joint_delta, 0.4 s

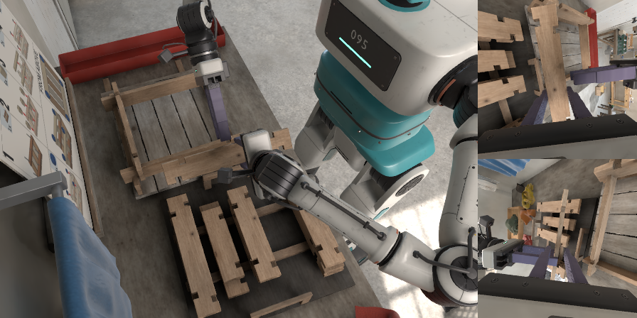R joints 107 56 -111 119 -64 38 60, 426 -62 1000, 13 69 -71, -13 -70 -71, 34. L joints 75 41 -78 108 108 -59 -131, 400 -15 969, -13 -70 -71, -12 -70 71, 49. Torso joints 364. Base. Camera 658 411 1709, -27 -47 -84, -87 49 1

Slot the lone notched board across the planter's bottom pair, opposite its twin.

R460442482479456440522466 L500498501497502496495490 B500500500
